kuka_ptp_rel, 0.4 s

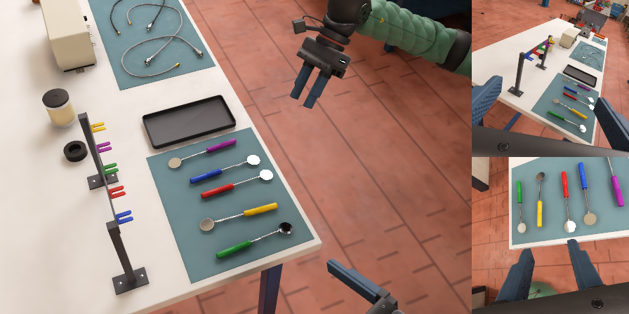R joints 69 28 -49 107 -92 86 12, 746 40 1065, 7 62 -78, 87 -42 -26, 41. L joints 12 55 48 140 -100 87 19, 494 508 1229, 93 -24 -28, -24 -97 5, 110. Torso joints 560. Camera 425 744 1786, 37 -52 -77, -82 -58 0

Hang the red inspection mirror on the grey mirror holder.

R: PTP_REL {A1 2.78, A2 -7.86, A3 -9.19, A4 -8.17, A5 -7.97, A6 4.20, A7 0.77}
R: GRIP(30.0)
L: PTP_REL {A1 0.08, A2 0.12, A3 -0.14, A4 0.06, A5 -0.03, A6 -0.07, A7 0.16}
